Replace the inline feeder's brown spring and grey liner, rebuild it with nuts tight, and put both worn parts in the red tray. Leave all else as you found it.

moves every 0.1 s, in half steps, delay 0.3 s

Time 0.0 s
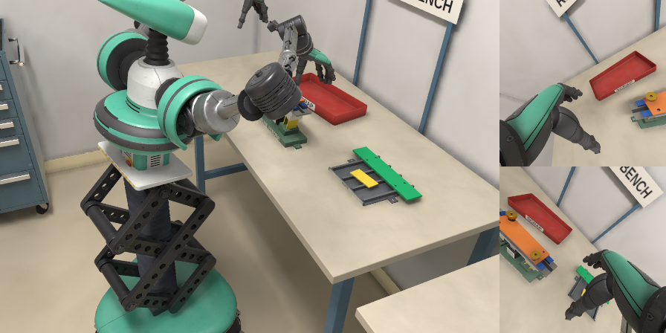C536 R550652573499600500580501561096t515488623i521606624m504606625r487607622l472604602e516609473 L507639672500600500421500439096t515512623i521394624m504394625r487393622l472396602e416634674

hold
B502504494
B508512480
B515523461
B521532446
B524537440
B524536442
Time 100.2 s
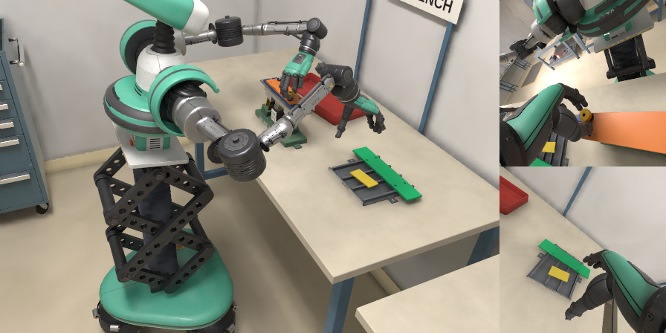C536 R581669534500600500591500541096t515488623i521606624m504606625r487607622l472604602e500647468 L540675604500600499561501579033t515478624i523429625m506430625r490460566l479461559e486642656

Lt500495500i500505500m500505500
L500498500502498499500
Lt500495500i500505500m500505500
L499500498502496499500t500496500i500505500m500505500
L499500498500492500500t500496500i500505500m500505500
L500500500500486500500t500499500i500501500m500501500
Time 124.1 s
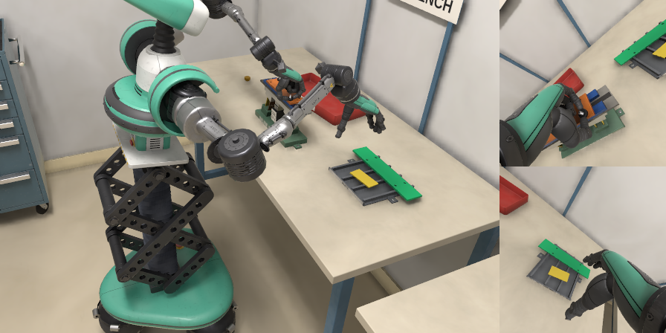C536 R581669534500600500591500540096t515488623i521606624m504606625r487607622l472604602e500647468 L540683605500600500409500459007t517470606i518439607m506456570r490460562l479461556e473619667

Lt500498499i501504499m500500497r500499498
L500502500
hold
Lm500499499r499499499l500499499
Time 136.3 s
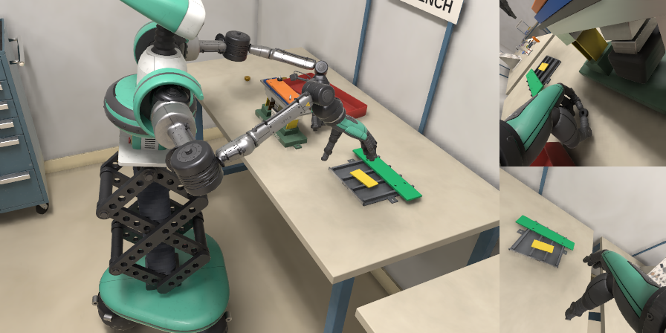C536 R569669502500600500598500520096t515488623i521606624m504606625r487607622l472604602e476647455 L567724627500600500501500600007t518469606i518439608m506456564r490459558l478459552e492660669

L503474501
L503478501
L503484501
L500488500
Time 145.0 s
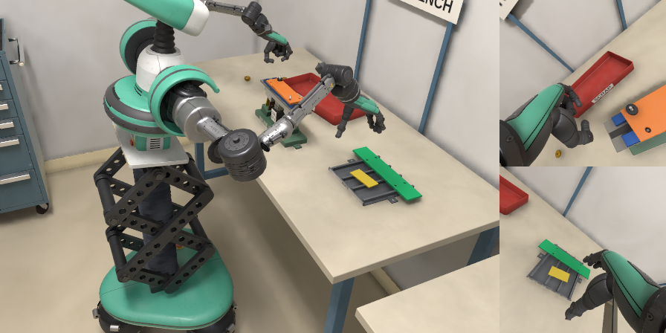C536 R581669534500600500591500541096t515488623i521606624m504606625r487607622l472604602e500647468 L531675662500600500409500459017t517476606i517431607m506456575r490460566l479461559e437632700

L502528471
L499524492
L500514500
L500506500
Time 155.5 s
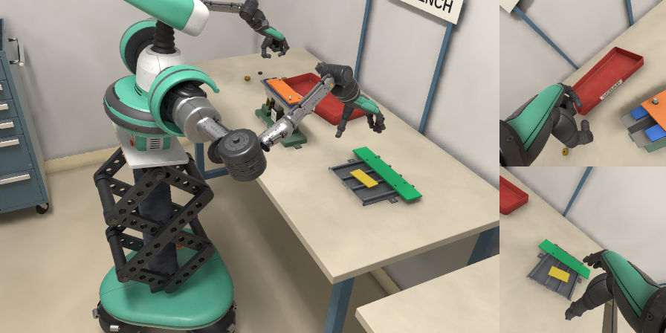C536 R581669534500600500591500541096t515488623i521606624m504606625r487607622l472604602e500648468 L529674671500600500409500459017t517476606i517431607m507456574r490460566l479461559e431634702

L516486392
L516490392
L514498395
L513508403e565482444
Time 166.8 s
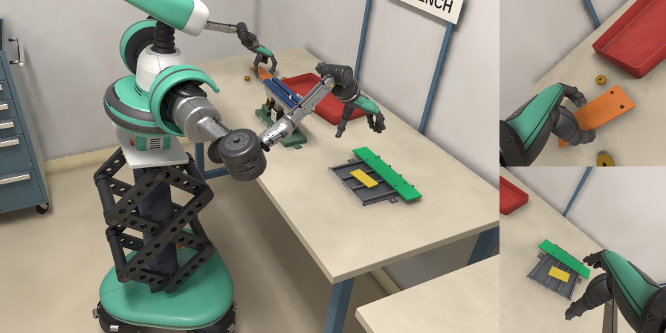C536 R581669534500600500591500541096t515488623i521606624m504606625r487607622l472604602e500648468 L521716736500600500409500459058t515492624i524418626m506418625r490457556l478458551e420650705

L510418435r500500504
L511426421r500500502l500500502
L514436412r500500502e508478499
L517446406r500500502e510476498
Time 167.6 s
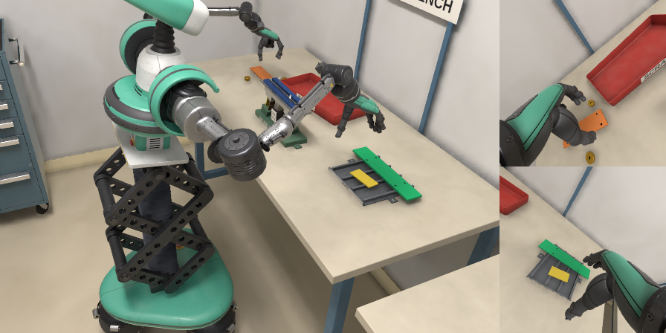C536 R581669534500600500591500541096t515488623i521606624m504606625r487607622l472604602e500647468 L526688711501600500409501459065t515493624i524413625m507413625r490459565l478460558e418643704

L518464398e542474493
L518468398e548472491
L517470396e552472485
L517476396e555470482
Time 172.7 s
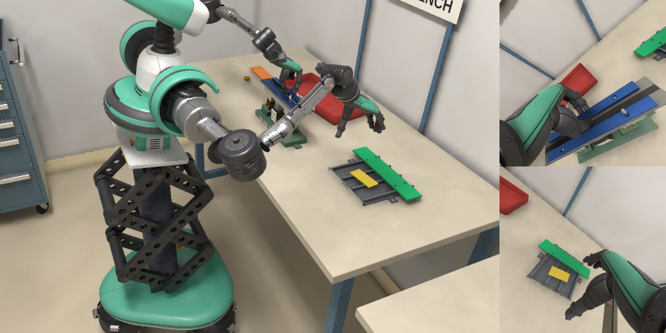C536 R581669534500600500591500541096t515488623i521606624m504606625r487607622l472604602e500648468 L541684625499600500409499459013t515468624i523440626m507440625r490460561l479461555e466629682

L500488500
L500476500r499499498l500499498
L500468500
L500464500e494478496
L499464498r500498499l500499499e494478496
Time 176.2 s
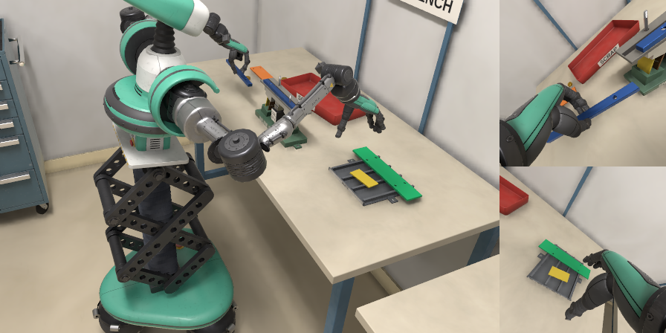C536 R581669534500600500591500541096t515488623i521606624m504606625r487607622l472604602e500648468 L493693683500600500408501460013t515468624i523440626m507440625r490457556l478458551e389650699

L494572507
L499550503
L500528500
L500514500
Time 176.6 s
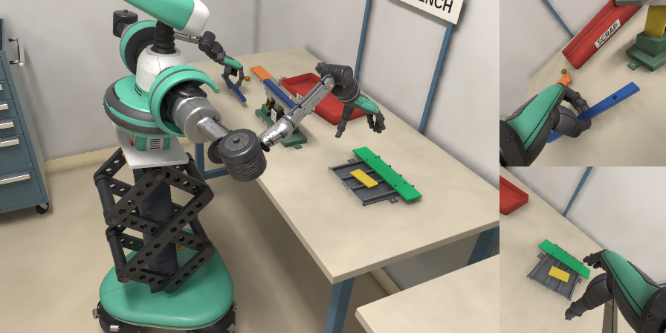C536 R581669534500600500591500541096t515488623i521606624m504606625r487607622l472604602e500648468 L488713689500600501408500460013t515468624i523440626m507440625r490457556l478458551e383652696

L500506500
L500506500
hold
hold
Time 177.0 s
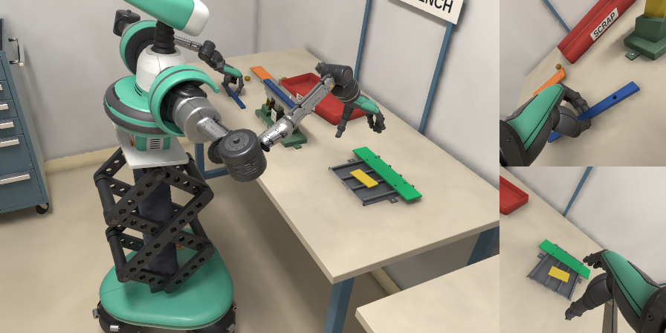C536 R581669534500600500591500541096t515488623i521606624m504606625r487607622l472604602e500648468 L488720689501600501408501460013t515468624i523441626m507440625r490457556l478458551e384652697

hold
Lt501491498i499505498m499504498
Lt501500500i500500501m500501500
L500504500t500501500i500499500m500499500
L498500501t500502500i500498500m500499500
L498486501t500502500i500497500m500498500
L498468501t500503500i500497500m500497500e489504493
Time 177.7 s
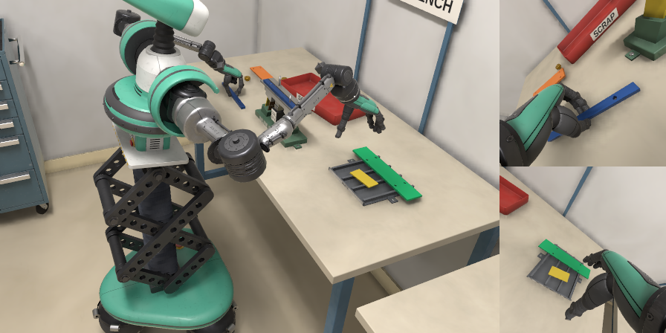C536 R581669534500600500591500541096t515488623i521606624m504606625r487607622l472604602e500648468 L488720689501600501408501460014t514469625i523440626m507439626r490457556l478458551e384652697

L501448497t500505500i500493500m500494500r500501504l500501503e489504493
L503436490t501503500e497504497
L513420478i500496500r500502507l501502506
L524412461r500500504l500501503
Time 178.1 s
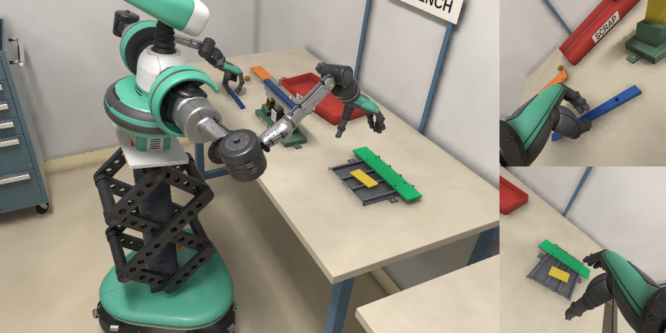C536 R581669534500600500591500541096t515488623i521606624m504606625r487607622l472604602e500648468 L488716689500600501408501460020t514472624i523437626m507436626r490457556l478458551e383652696

L535412445r500499503
L542420434r500500502l500500502
L547430425
L550436422
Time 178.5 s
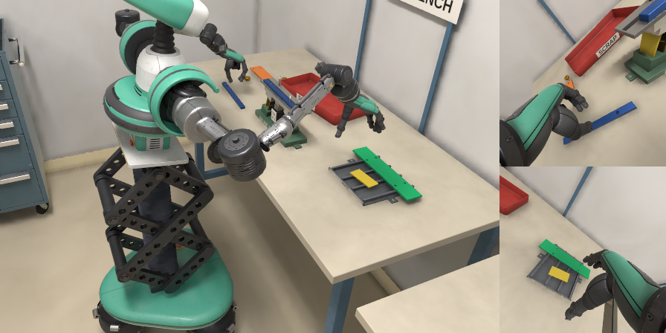C536 R581669534500600500591500541096t515488623i521606624m504606625r487607622l472604602e500648468 L492699683501600501408501460028t515475624i523432626m507432626r490459563l478460556e386652698

L551444419498498501500r500501501l501500502
Re502500499 L554448416r500501501e614446503
L556454414r500501501e616442491
L555456412r500500501l500501501e616444479
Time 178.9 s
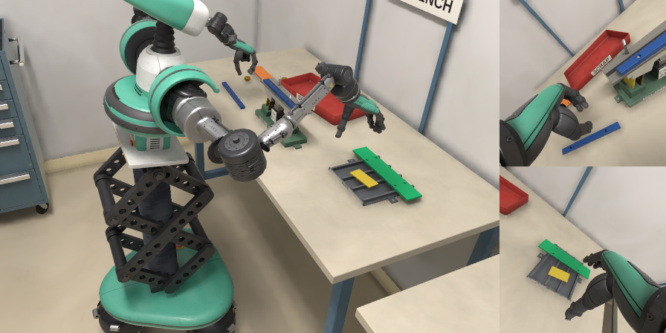C536 R581669534500600500591500541096t515488623i521606624m504606625r487607622l472604602e500648468 L501685668500600501408501460028t515475624i523432626m507432626r490459564l478460558e404645703

L556462409e612450469
L558468408
L560474408
L560478408
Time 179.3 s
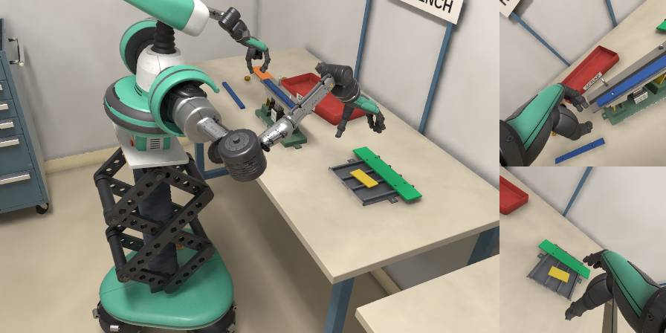C536 R581669534500600500591500541096t515488623i521606624m504606625r487607622l472604602e500648468 L513676650500600500409500459028t515475624i523432626m507432626r490460566l479461560e428634702

L557490411e591474439
L551502417e578480439
L534516443
L519526470
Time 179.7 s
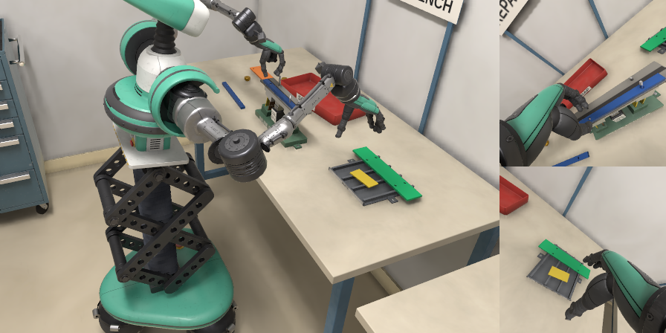C536 R581669534500600500591500541096t515488623i521606624m504606625r487607622l472604602e501648468 L526671631500600500409500459028t515475624i523432626m507432626r490460566l478461560e450626692

L507524491
L502516499
L498508501
hold
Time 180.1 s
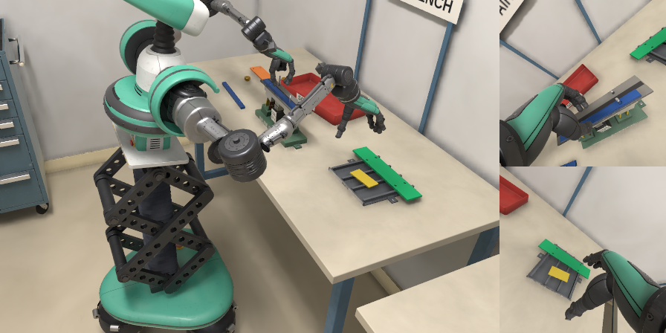C536 R581669534500600500591500541096t515488623i521606624m504606625r487607622l472604602e500647468 L532674621500600500409500459028t515475624i523432626m507432626r490460566l478461560e463624683

hold
hold
hold
L498512501498500501500
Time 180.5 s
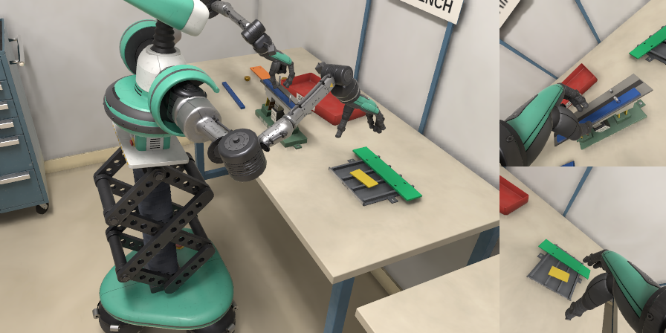C536 R581669534500600500591500541096t515488623i521606624m504606625r487607622l472604602e500647468 L532676621500600500409500459028t515475624i523432626m507432626r490460566l478461560e463625683

L498526501
L498534501
L500532500
L500524500
L500514500
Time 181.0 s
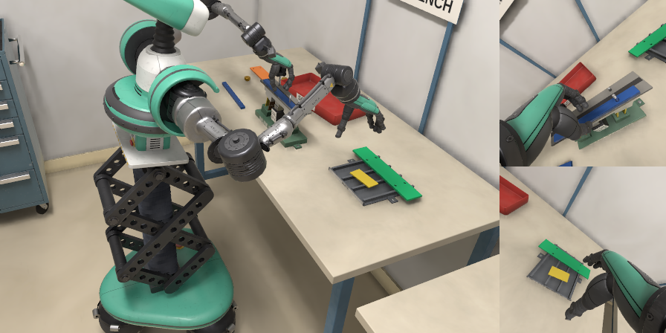C536 R581669534500600500591500541096t515488623i521606624m504606625r487607622l472604602e500647468 L532679621500600499409499459028t515475624i523432626m507432626r490460566l478461560e463626683

hold
hold
Lt500495500i500507500m500506500
L500500500501500502500
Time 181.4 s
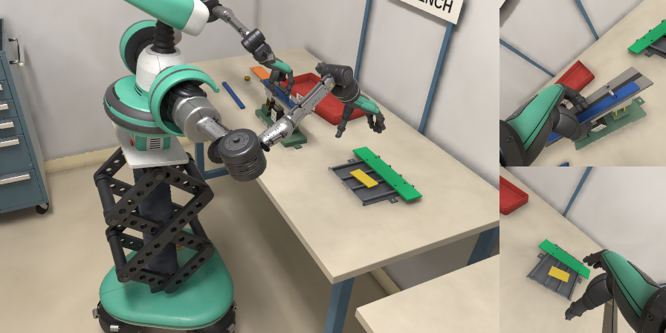C536 R581669534500600500591500541096t515488623i521606624m504606625r487607622l472604602e500647468 L532683621500600499409500459028t515475624i523432626m507432626r490460566l478461560e464629684

Lt500495500i500508499m500506500
Lt500495500i500508499m500506500
Lt500501500i500502500m500506500
Lt500498499i500501499m500501499
Lt501491497i499504498m499503498r500500499l500499499
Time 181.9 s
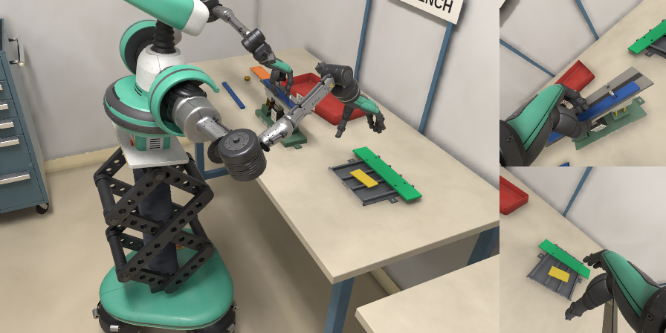C536 R581669534500600500591500541096t515488623i521606624m504606625r487607622l472604602e500647468 L532683621500600500409499459018t515470625i524438626m507438626r490460566l478461560e464629683

Lt501484496i499507498m499505497r500500497l501500497
Lt502482494i499509497m499508496
Lr500500497l501499497
Li498510497m500509496r500500497l501499497
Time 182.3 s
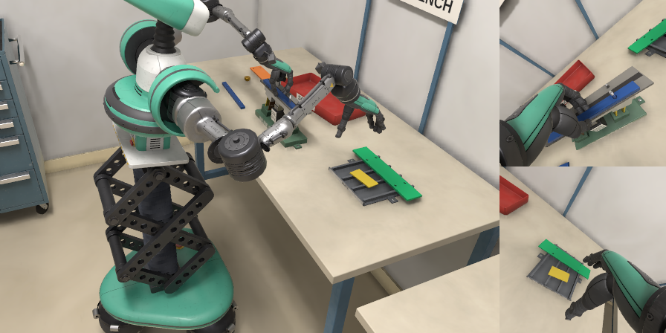C536 R581669534500600500591500541096t515488623i521606624m504606625r487607622l472604602e500647468 L532684621499600500409499459014t515469624i524440625m506440625r490460565l478461559e464629683

Lt501484495
Lr500500497l500500498
hold
L498498501r500499497l500500498
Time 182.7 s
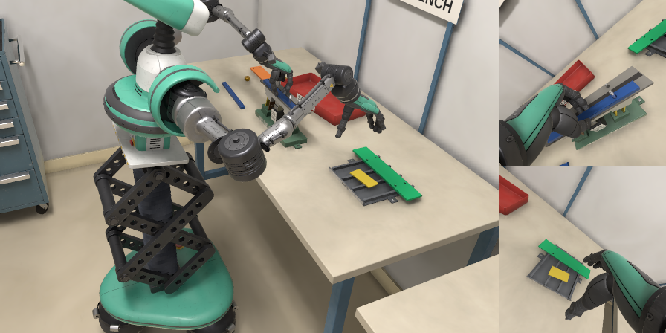C536 R581669534500600500591500541096t515488623i521606624m504606625r487607622l472604602e500647468 L532684621499600499409499459013t515468624i524440625m506440625r490460561l479460555e464629683

L498488501
L500476500m499508497r500499498l500499498
L500468500e496482495
L500466500e493480498
L500466500t502483495r499499499l500499499
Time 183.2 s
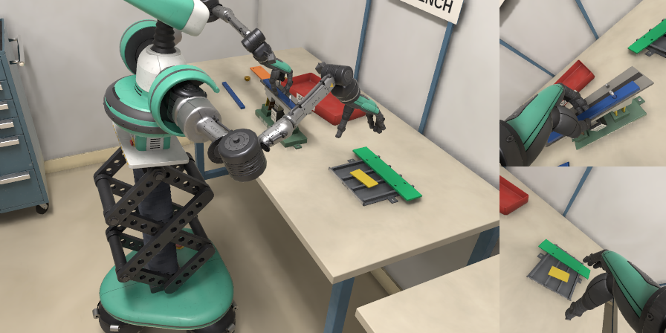C536 R581669534500600500591500541096t515488623i521606624m504606625r487607622l472604602e500647468 L532683621499600499409499459013t515468624i523440626m507440625r491459558l479460553e464628684

L500464500
L498470501
L498476501
hold
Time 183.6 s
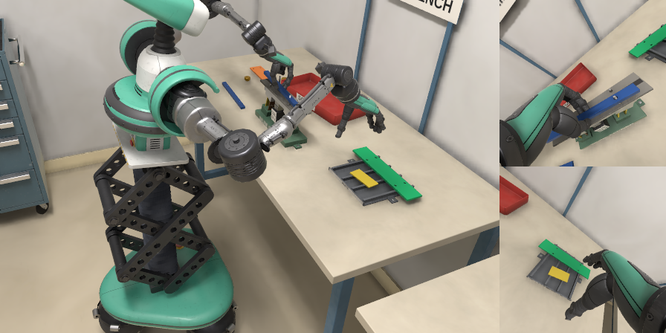C536 R581669534500600500591500541096t515488623i521606624m504606625r487607622l472604602e500648468 L532676621499600499409499459013t515468624i523440626m506440625r490458557l478459552e463625683

hold
hold
L500498500
hold
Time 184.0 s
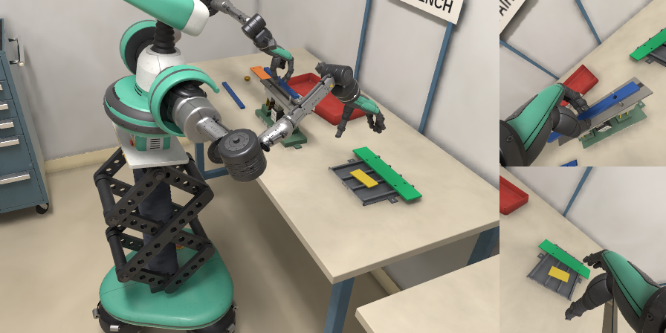C536 R581669534500600500591500541096t515488623i521606624m504606625r487607622l472604602e500648468 L532672621499600499409499459013t515468624i523440626m506440625r490458556l478458551e462624683

L498490501
L498474501
L492458518
L482446545
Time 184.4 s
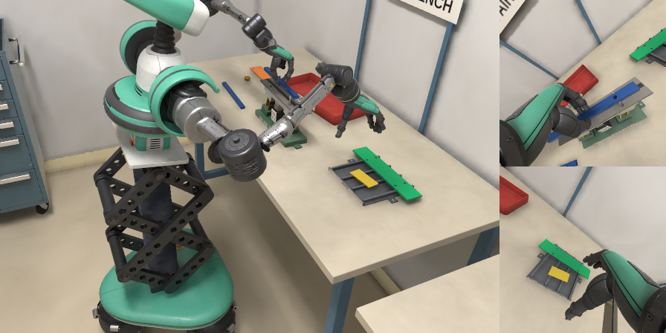C536 R581669534500600500591500541096t515488623i521606624m504606625r487607622l472604602e500648468 L532672621499600499409499459013t515468624i523440626m506440625r490458556l478458551e462624683

L471448572e437492542
L461462591e423504552
L457480599e414516555
L457494603
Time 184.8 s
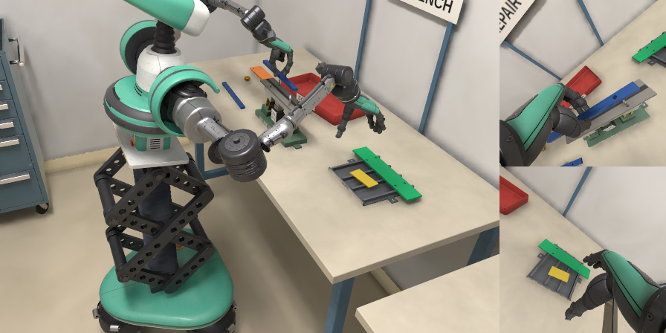C536 R581669534500600500591500541096t515488623i521606624m504606625r487607622l472604602e500648468 L531664625500600500409499459013t515468624i523440626m506440625r490458556l478458551e459622685

L459508603
L458518601
L459528598
L461536595502502499500
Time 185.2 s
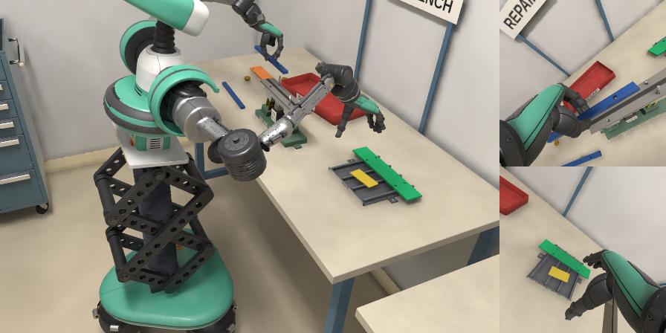C536 R581669534500600500591500541096t515488623i521606624m504606625r487607622l472604602e500648468 L522660645500600499409499459013t515468624i523440626m506440625r490458556l478458551e441625696

L462548593
L464556588
L468566580
L469574573
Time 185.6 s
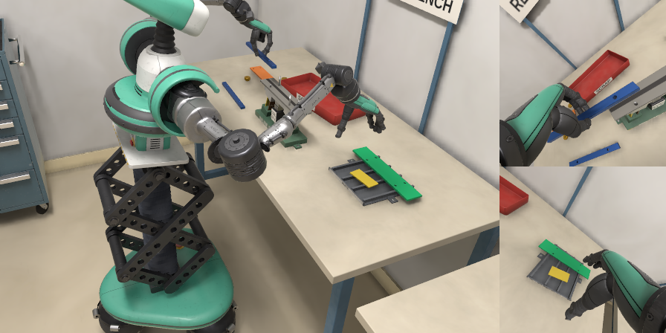C536 R581669534500600500591500541096t515488623i521606624m504606625r487607622l472604602e500648468 L514665665500600499409500460013t515468624i523440626m506440625r490458556l478458551e422635703

L473584565
L478590557
L481596547
L486600537
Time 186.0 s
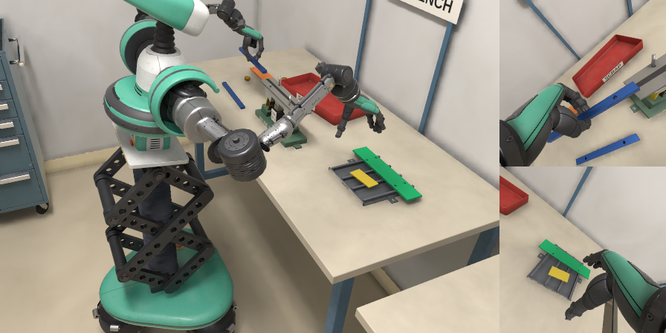C536 R581669534500600500591500541096t515488623i521606624m504606625r487607622l472604602e500648468 L507679682500600500408500460013t515468624i523440626m506440625r490458556l478458551e406644704

L490604525
L494602517
L496588508
L499564503
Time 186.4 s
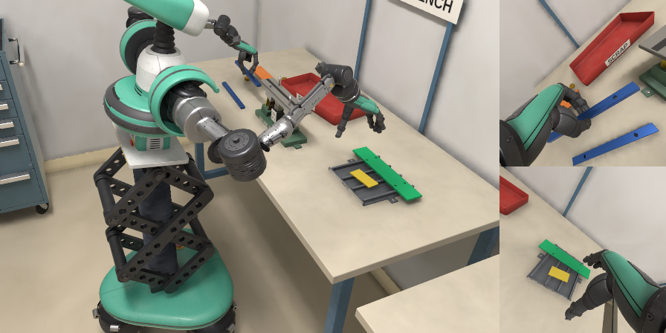C536 R581669534500600500591500541096t515488623i521606624m504606625r487607622l472604602e500648468 L502699692500600500408500460013t515468624i523440626m506440625r490458556l478458551e397649702

L500540500
L500522500
L500510500
hold
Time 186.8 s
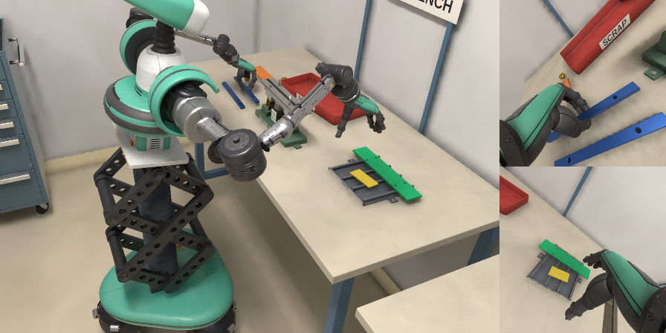C536 R581669534500600500591500541096t515488623i521606624m504606625r487607622l472604602e500648468 L501717695500600500408500460013t515468624i523440626m506440625r490458556l478458551e397651702

hold
hold
hold
hold
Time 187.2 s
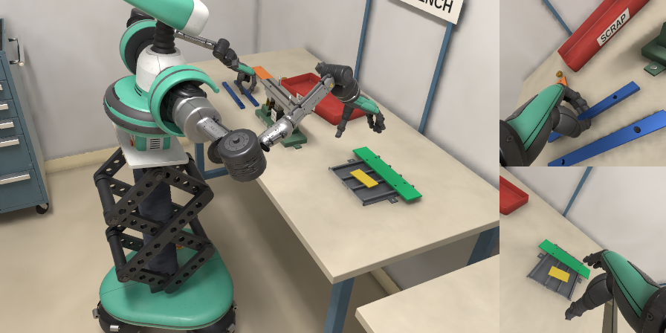C536 R581669534500600500591500541096t515488623i521606624m504606625r487607622l472604602e500648468 L501720695500600500408500460013t515468624i523441626m506440625r490458556l478458551e398652702

Lt500492497i499505498m500504498
Lt500501500i500501500m500501500
L500500500i500499500m500499500
L500496500t500501500i500498500m500498500
L500484500t500501500i500497500m500497500
L500466500499500498500t500502500i500497500m500497500
L499448498t500505500i500493500m500494500r500500503l501502502
L501434491t500503500r500501504l501503503
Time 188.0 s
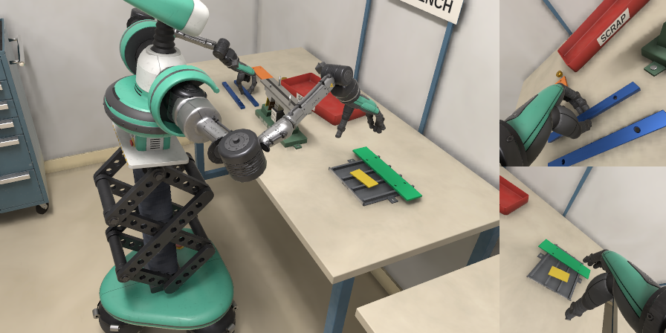C536 R581669534500600500591500541096t515488623i521606624m504606625r487607622l472604602e500648468 L501720695500600500408500460017t515471624i523439626m506438626r490458556l478458551e398652702

L509416478i500496500r500503505l500502505
L517404464r500501505
L525404446r500500504l500500503
L530412436r500499503
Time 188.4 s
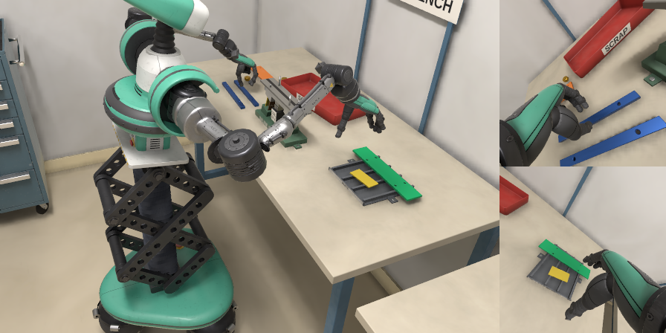C536 R581669534500600500591500541096t515488623i521606624m504606625r487607622l472604602e500648468 L502708694501600500408501460027t515475624i523432626m506433626r490459559l479461554e396651702

L536420423r500500502l501500502
L538428418r500500502e584468508
L540438413l501500502
L543444409
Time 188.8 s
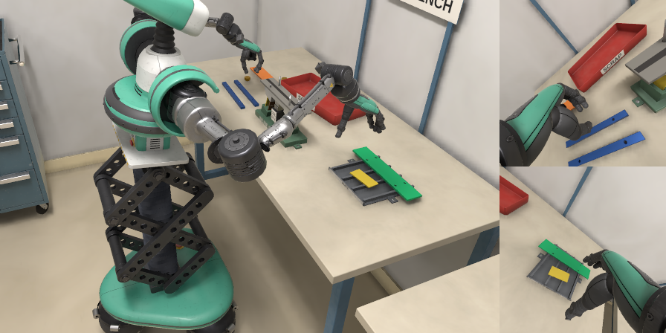C536 R581669534500600500591500541096t515488623i521606624m504606625r487607622l472604602e500648468 L507689682501600500408501460027t515475624i523432626m506432626r490459564l478461557e403648703

L544454405l500500501
L545458402e605462478
L546466400500498500500
L548472399
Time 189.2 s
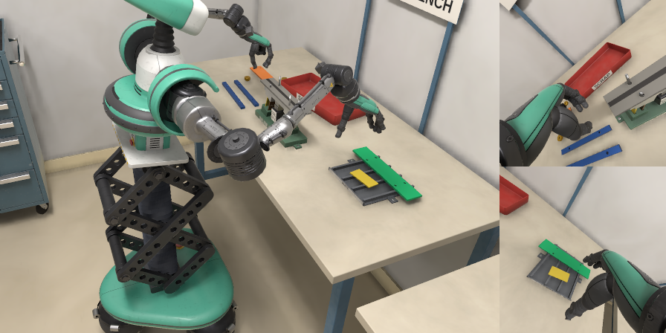C536 R581669534500600500591500541096t515488623i521606624m504606625r487607622l472604602e500647468 L516677664501600500408500460027t515475624i523432626m506432626r490459566l479461559e422642704

L549480397
L547490397
L545510402e585480441
L540528413
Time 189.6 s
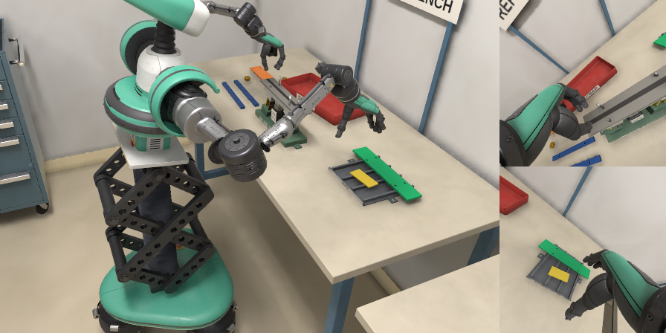C536 R581669534500600500591500541096t515488623i521606624m504606625r487607622l472604602e500648468 L526670644500600500409500459027t515475624i523432626m506432626r490459566l479461560e444635698

L526538444
L511540472
L502530495
L500518500
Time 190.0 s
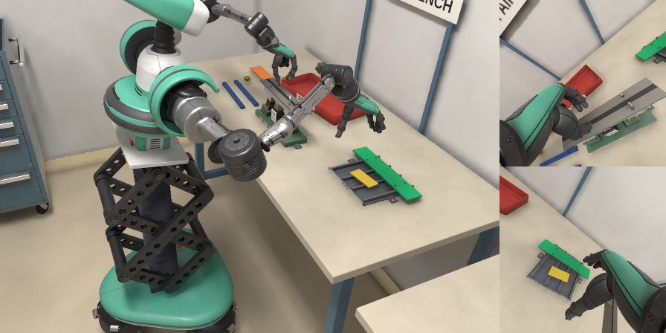C536 R581669534500600500591500541096t515488623i521606624m504606625r487607622l472604602e500648468 L535673624500600500409500459027t515474624i523432626m506432626r490459566l479461560e462631686

L498508501
hold
L500500500
hold
